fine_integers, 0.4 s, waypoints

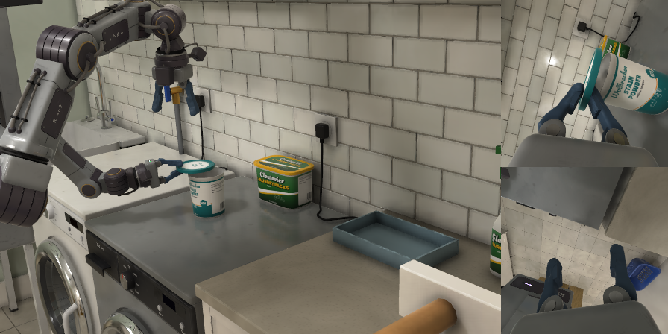R 413 -94 404, 3 10 -99, 59 -80 -7, 72. L 579 267 150, 93 -35 11, 10 -5 -99, 2. Base. Camera -148 -1273 678, 50 81 -30, 84 -55 -6
41295,-9407,40391,-29010,-9441,-888,7200,57864,26702,14999,-9606,13687,-15391,234,0,0,0

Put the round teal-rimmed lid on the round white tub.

41303,-9409,40389,-29005,-9439,-886,7200,57798,26878,14081,-9570,13664,-15250,0,22,21,-4
